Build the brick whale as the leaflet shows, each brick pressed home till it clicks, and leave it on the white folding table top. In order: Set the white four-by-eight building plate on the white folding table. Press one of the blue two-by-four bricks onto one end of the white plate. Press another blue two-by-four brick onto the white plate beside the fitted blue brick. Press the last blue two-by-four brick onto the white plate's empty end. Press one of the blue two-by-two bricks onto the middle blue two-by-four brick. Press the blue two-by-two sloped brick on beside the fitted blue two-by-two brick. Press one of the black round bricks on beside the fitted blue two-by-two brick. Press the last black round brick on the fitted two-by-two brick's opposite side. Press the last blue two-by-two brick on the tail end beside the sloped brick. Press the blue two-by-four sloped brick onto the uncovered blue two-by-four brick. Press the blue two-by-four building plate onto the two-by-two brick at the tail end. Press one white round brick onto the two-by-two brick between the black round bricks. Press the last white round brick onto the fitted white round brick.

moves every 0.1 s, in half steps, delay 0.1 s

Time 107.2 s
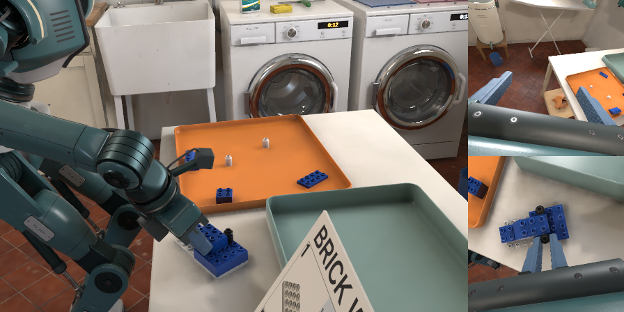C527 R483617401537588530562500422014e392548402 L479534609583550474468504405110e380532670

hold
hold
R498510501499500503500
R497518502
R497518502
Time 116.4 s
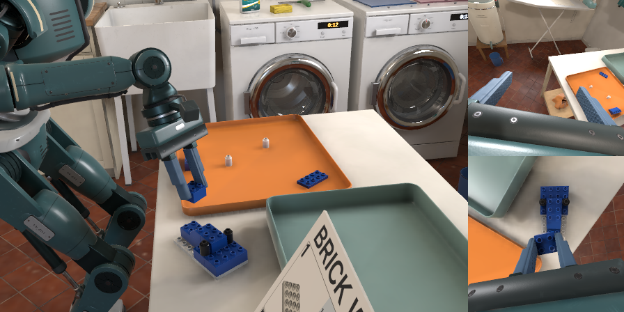C527 R478605421527594479435501424031e395549402 L479534609583550474468504405110e380532670

R495512486500530500500
R496526491500520500500
R498536497500510500500
R499528498500504500500
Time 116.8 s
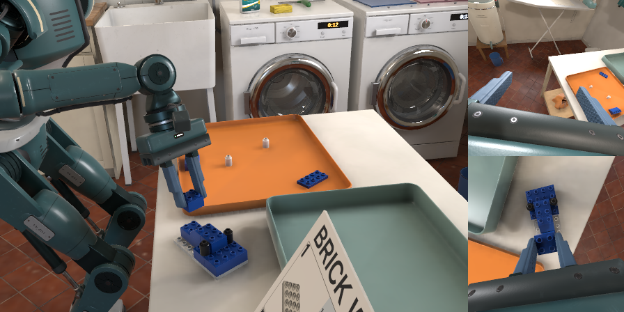C527 R477609419522594474422501437031e397551402 L479534609583550474468504405110e380532670

hold
R500502500
hold
R500500500
hold
R500502500
R497510499
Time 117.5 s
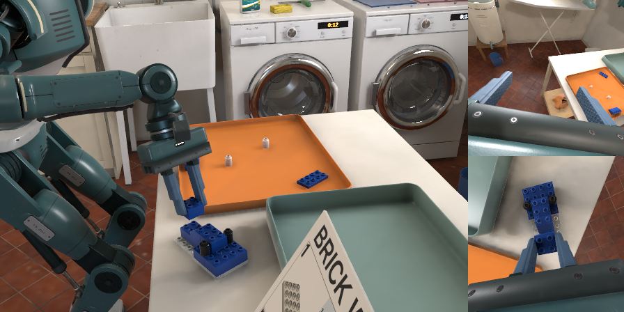C527 R477611419522594474421501438031e397552403 L479534609583550474468504405110e380532670

R496520501
R497524499
R500522500
R500516500
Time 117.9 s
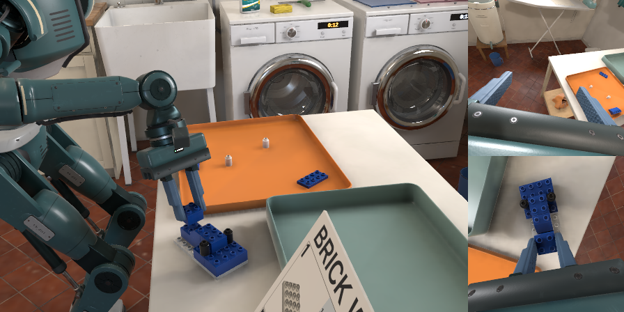C527 R477615419522594474421501438031e397553403 L479534609583550474468504405110e380532670

R500510500
R500508500
R500508500
hold
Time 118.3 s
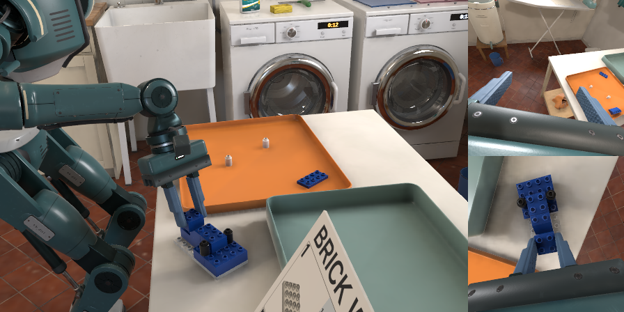C527 R477617418522594474421501438031e397553403 L479534609583550474468504405110e380532670

hold
R498512501
R498522501501500502500
R497528502503500505500
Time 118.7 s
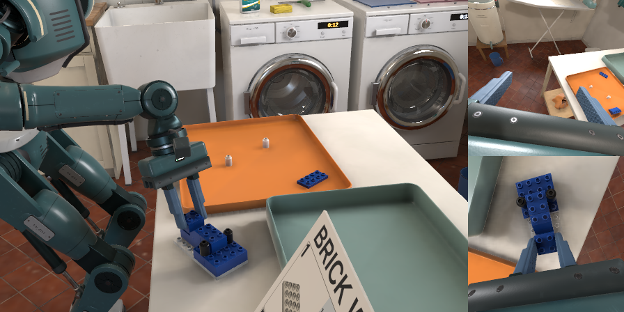C527 R477618418522594474421501438031e397554403 L479534609583550474468504405110e380532670

R495530503
Re506500501
hold
R498516501502500503500
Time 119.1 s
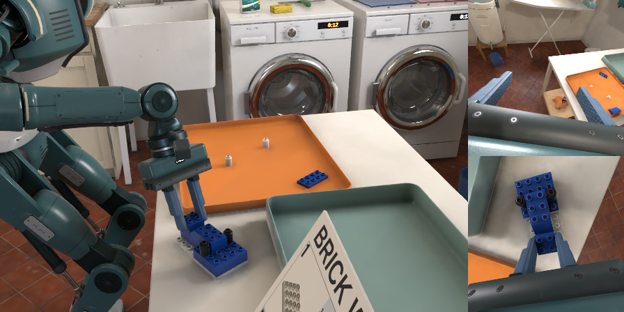C527 R477619418522594474421501438031e398553403 L478534609583549474468504405110e380532670

R500504500501500502500
R500500500500500500500
hold
hold
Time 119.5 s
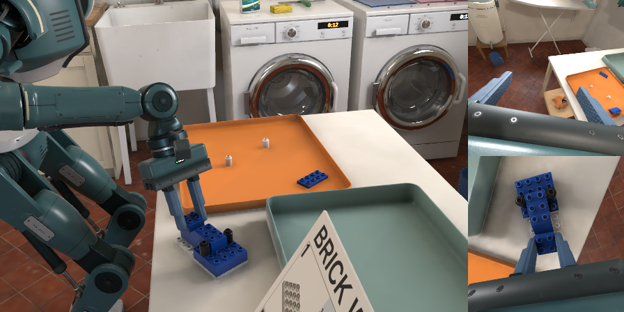C527 R477619418522594474421501438031e397553403 L479534609583550474468504405110e380532670

hold
R500500500500500500510
hold
hold
hold
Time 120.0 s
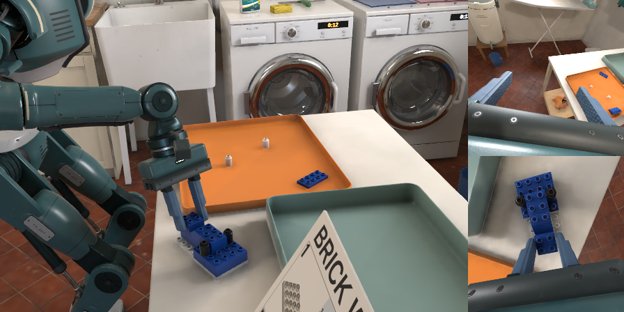C527 R477619418522594474421501438040e397553403 L479534609583550475468504405110e380531670

hold
hold
R501470502500498500500
R498440508500496500500
R497440534500486500500
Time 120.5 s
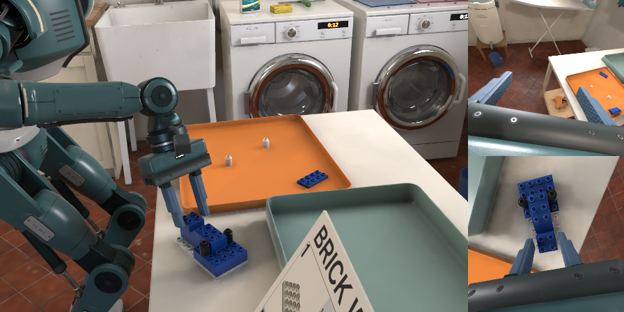C527 R477615419522594474422501437041e397552403 L479534609583550474468504405110e380532670

R495460564497474499540
R496482583497468499540
R496498590499466498537
R495506591499464498500
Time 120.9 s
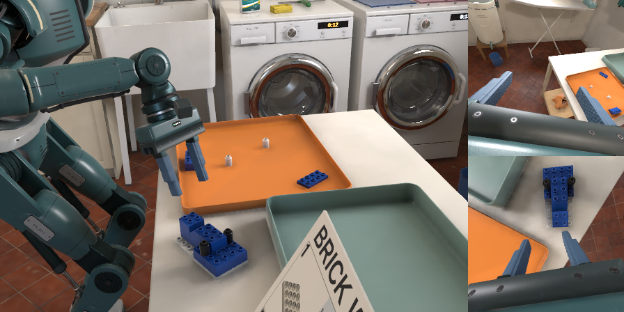C527 R476607433527594478436501424059e398552403 L479534609583550474468504405110e380532670

R494506589499464498500
R495504591499464498500
R494504594499464498500
R495506591498464497500
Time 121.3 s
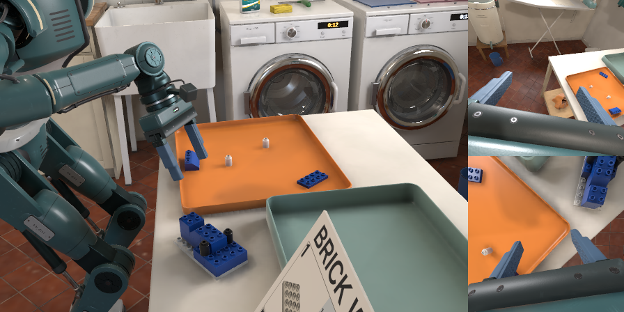C527 R474608453534593485459501409082e404557405 L479534609583550475468504405110e380531670

R494506589498464497500
R494504589501464497500
R493504592501464497500e545528530
R495508591499464498500e548528535
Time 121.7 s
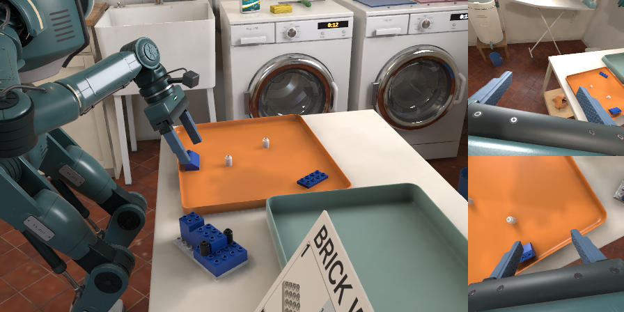C527 R473609472539592494485500401082e412565410 L479534609583550475468504405110e380531670

R496514585499466498500
R495532564502474499500
R496546537502486499500
R499534516500494500500
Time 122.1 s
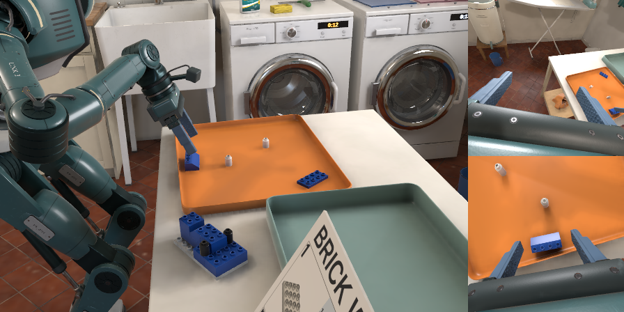C527 R472615488540592503506500400082e421571417 L479534609583550475468504405110e380531670

hold
hold
hold
hold
R499516498
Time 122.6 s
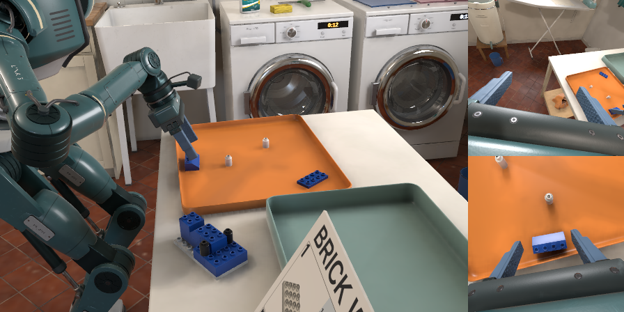C527 R472617489540591503508500400082e421573418 L479534609583550474468504405110e380532670

R499530498500502500500
R501534497500504500500
R501528497502504499500
R499518498
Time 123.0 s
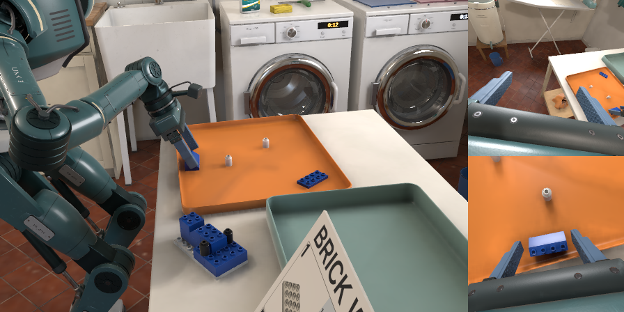C527 R472623489540591503506500400082e420575419 L479534609583550474468504405110e380532670

hold
hold
R501498502500500500460
R500498500500500500460
